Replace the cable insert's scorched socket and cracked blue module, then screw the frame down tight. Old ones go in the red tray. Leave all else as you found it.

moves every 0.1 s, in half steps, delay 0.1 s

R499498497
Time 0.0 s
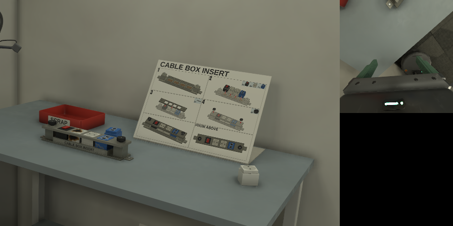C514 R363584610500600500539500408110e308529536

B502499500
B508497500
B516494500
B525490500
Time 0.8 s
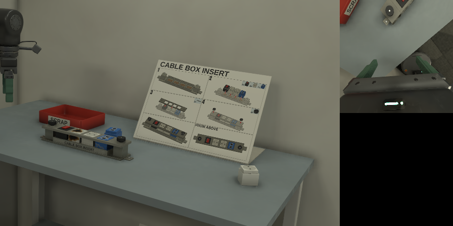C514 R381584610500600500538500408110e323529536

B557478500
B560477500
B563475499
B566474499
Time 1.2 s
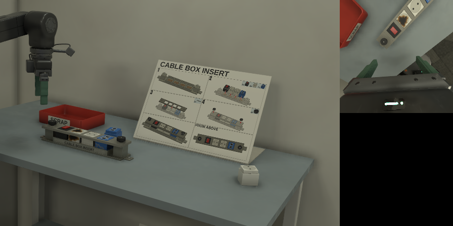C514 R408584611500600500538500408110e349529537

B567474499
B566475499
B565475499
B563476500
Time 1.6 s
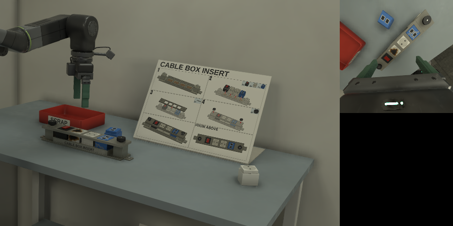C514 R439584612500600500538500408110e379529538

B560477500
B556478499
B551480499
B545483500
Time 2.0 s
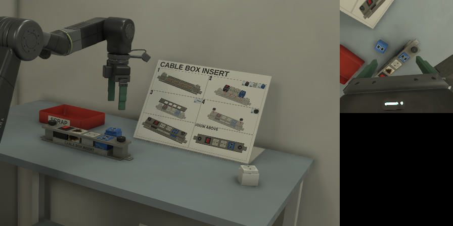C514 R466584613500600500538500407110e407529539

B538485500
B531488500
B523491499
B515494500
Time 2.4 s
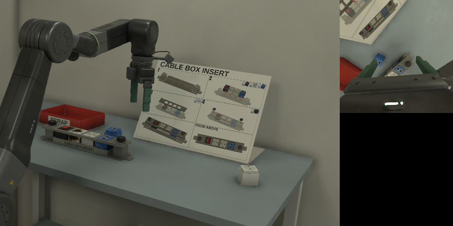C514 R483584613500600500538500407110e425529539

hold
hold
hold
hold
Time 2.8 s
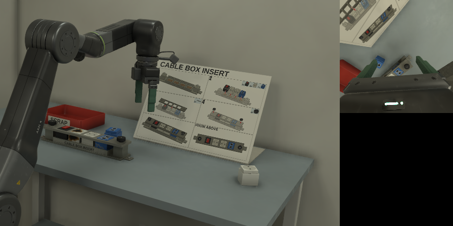C514 R485584613500600500538500407110e429529539

hold
hold
hold
R489506487500524500489
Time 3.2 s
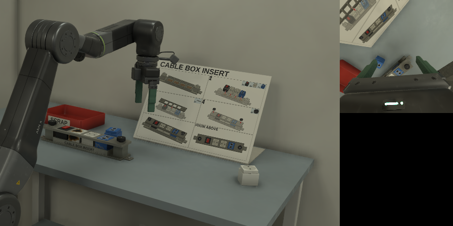C514 R485584613500600500538500407110e429529540

R480514475500550500471
R471520462501570498500
R467522458501582498460
R463524455502590501476
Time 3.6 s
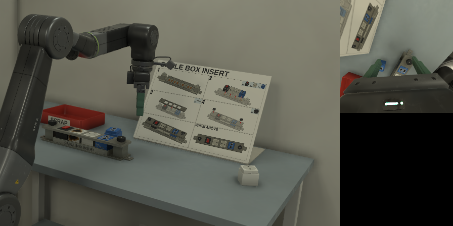C514 R481588608500600500499500400076e426526535

R463526455502590501479
R463528455500586500500
R466528459500576500500
R472526465500550500500
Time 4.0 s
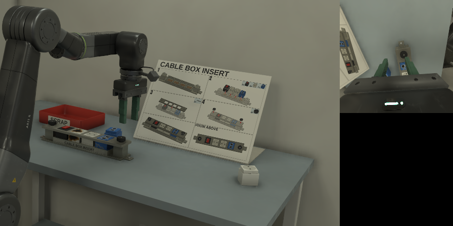C514 R474593600500600500445500416048e421521525

R478522473500524500500
R488514484500508500500
R497504494500502500497
hold
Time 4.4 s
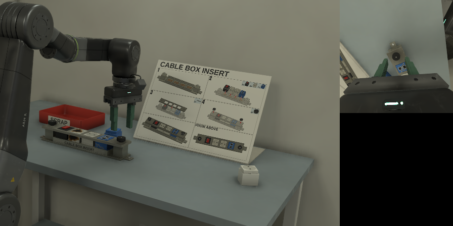C514 R470598594500600500427500432048e418519520

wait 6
R499498497
hold
R498498496
hold
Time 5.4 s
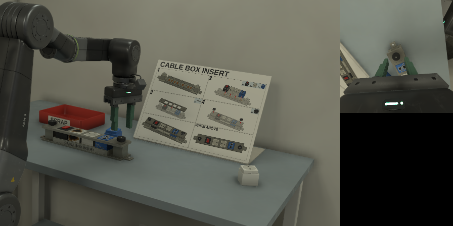C514 R470598594500600500427500432045e418519520

R499498497
R501502498
R500522500
R499544502
R499546502
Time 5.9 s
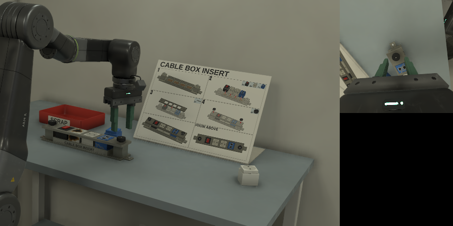C514 R470600594500600500427500432045e418519521

R500534500
R498516499
hold
hold
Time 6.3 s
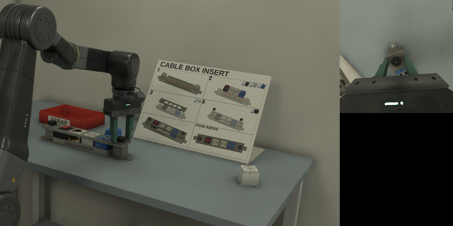C514 R470607595500600500427500432045e419520523

R499498497500500500460
R501498498500500500460
R501498498502500501460
R499500497502500501466
R499500497
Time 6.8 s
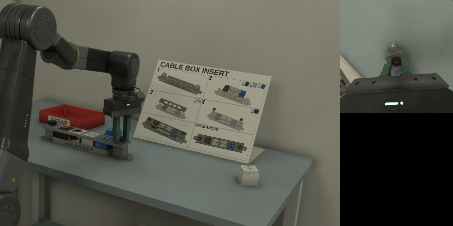C514 R470607595500600500427500432024e419520523

hold
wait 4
R499500497500452500500
R499500497500404500500
R499500497500384500500
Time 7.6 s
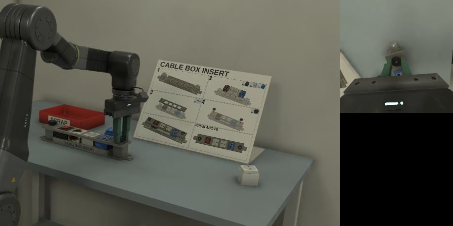C514 R470607595500600500444500417024e419520523

R499500497500384500500
R499500497500384500500
R499500497501384498500
R501500498501384498500
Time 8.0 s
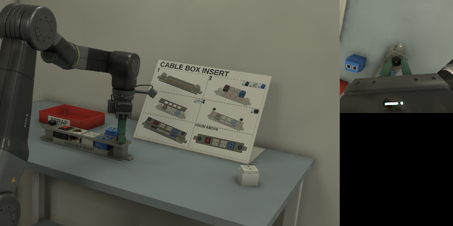C514 R470607595500600500526500403024e419520523

R500500500500382500500
R500500500498382499500
R500500500500384500500
R498500499501384498500
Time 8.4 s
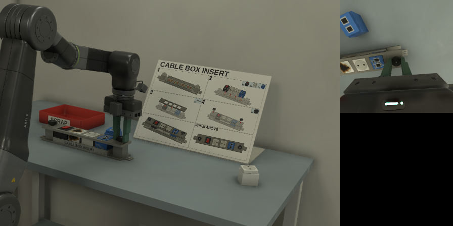C514 R470607595500600500585500448024e419520523

R498500499501384498500
R498500499500384500500
R498500499500384500500
R498500499500384500500
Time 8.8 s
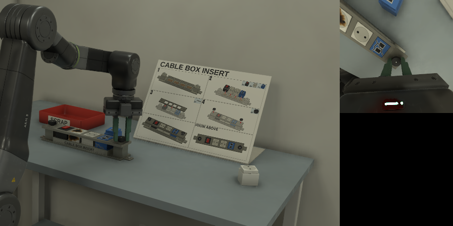C514 R470607595500600500592500539024e419520523

R498500499500382500500
R498500499500382500500
R498500499500384500500
R497500498500384500500
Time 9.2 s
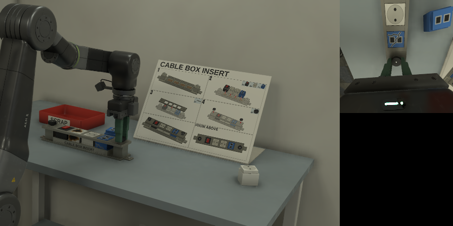C514 R470607595500600500530500595024e419520523

R497500498500384500500
R497500498500384500500
R497500498500392500511
R497500498500430500500
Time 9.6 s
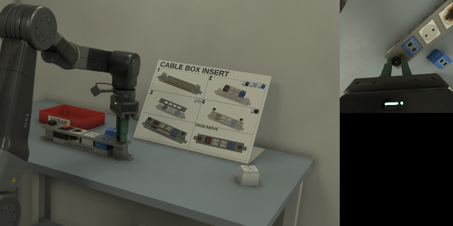C514 R470607595500600500448500586024e419520523

hold
hold
hold
hold
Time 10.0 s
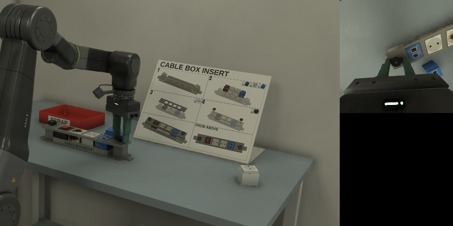C514 R470607595499600500432500573035e419520523

hold
hold
R501498498500546500500
R501498498500594500500
R499498497500614500500
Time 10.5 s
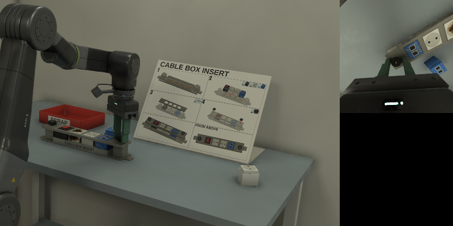C514 R470607595500600500450500587035e419520523

R499498497500614500500
R499498497500614500500
R501498498500614500500
R498498499500614500500
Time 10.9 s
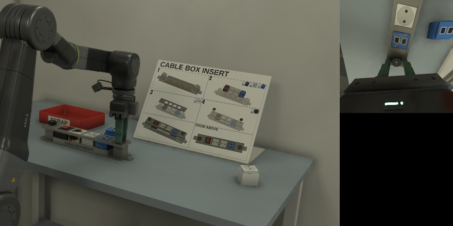C514 R470607595500600500521500598035e419520523

R498500499500616500500
R499500497500616500500
R501498498500614500500
R499498497500614500500
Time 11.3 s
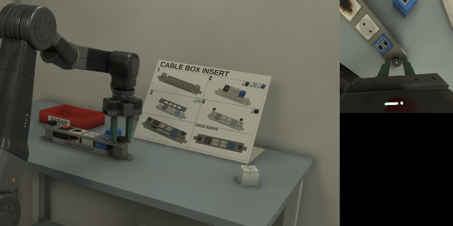C514 R470607595500600500592500539035e419520523

R499498497500614500500
R499498497502616501500
R500498500502616501500
R499500497500614500500
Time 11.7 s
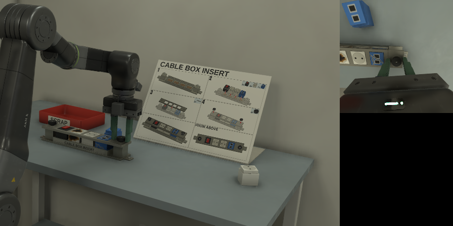C514 R470607595500600500590500457035e419520523

R499500497500614500500
R499498497500614500500
R500498500502616501500
R500498500502616501500
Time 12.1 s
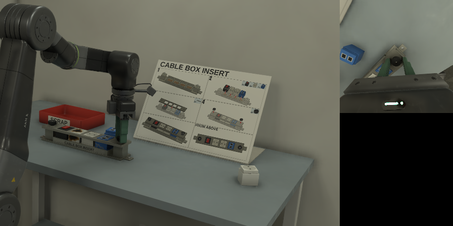C514 R470607595500600500538500408035e419520523

R499498497500614500500
R499498497500614500500
R499500497500614500500
R499500497502614501500
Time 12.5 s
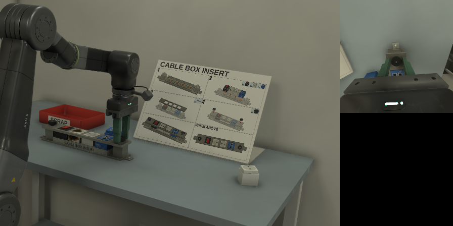C514 R470607595500600500447500415035e419520523

R499498497502616501500
R499498497500616500500
R501498498500606500465
R500500500500568500500
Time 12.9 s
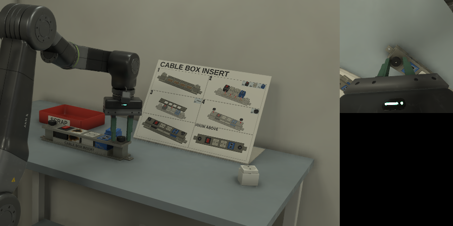C514 R470607595500600500401500483035e419520523

hold
R499498497500504500500
R499498497
hold
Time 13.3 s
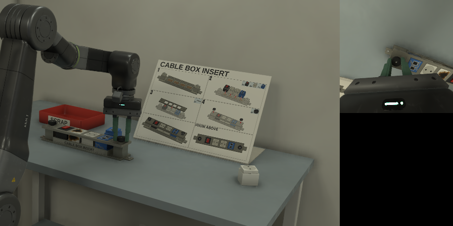C514 R470607595500600500400500504024e419520523

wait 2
R499498497500492500500
R499498497500452500500
R499498497500410500500
R499498497500390500500
R499498497500386500500
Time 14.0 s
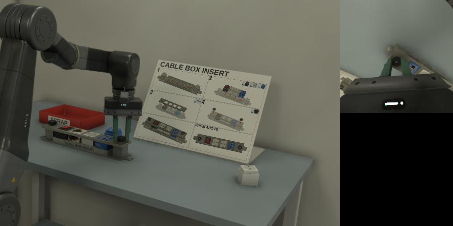C514 R470607595500600500402500480024e419520523

R499498497500386500500
R499498497500386500500
R499498497500384500500
R499498497500384500500
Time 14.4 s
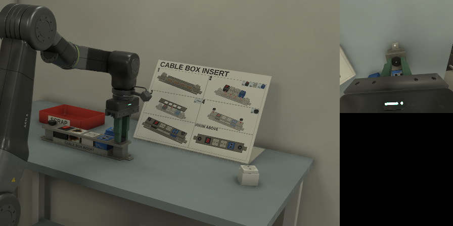C514 R470607595500600500449500414024e419520523

R499498497500386500500
R499498497500386500500
R498498499500384500500
R498498499500384500500
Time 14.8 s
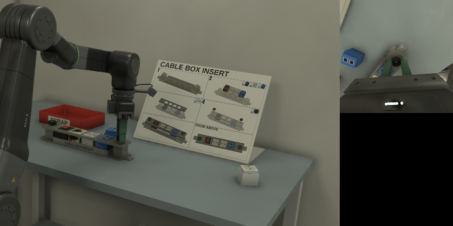C514 R470607595500600500540500408024e419520523

R498498499500386500500
R498498499500386500500
R498498499500384500500
R498498499500384500500
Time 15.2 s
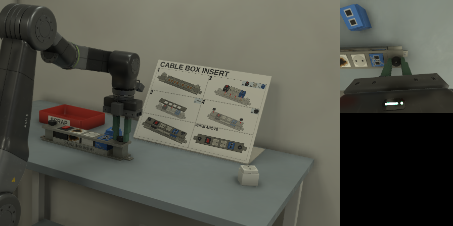C514 R470607595500600500595500469024e419520523

R498498499500386500500
R498498499500386500500
R498498499500384500500
R498498499500384500500
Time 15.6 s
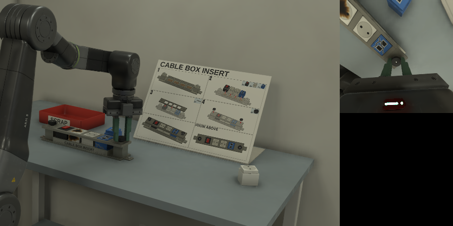C514 R470607595500600500586500551024e419520523

R498498499500386500500
R498498499500386500500
R497498498500384500500
R497498498500384500500
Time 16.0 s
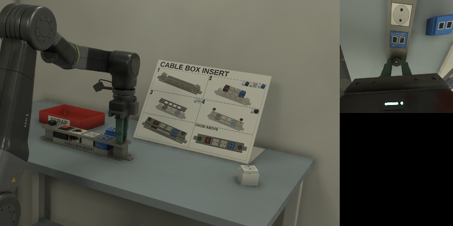C514 R470607595500600500519500598024e419520523

R497498498500386500500
R497498498500394500511
R497498498500432500500
R497498498500474500500
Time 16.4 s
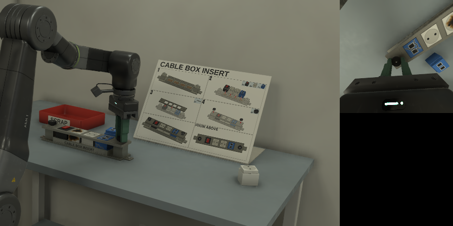C514 R470607595500600500441500581024e419520523

hold
hold
hold
R501500498500546500500
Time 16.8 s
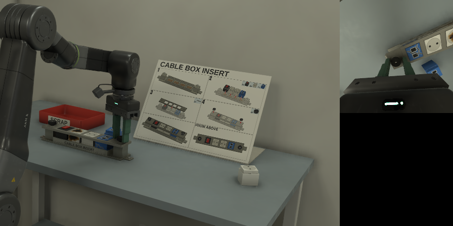C514 R469607595500600500432500573035e419520523

R501498498500594500500
R499498497500614500500
R499498497500614500500
R499500497500614500500
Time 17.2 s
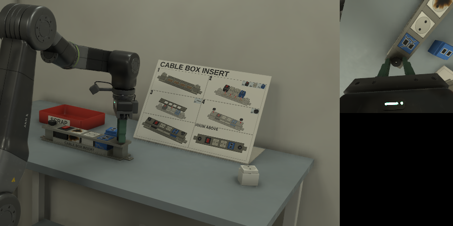C514 R470607595500600500490500599035e419520523

R501498498500616500500
R499498497500616500500
R499498497500614500500
R498500499500614500500
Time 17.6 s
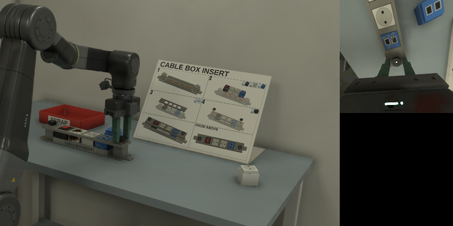C514 R470607595500600500568500574035e419520523

R500498500500614500500
R501498498500614500500
R499498497502616501500
R499500497502616501500
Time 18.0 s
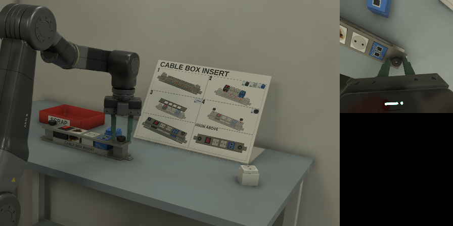C514 R470607595500600500600500499035e419520523

R499498497500614500500
R499498497500614500500
R498498499500614500500
R498500499502616501500
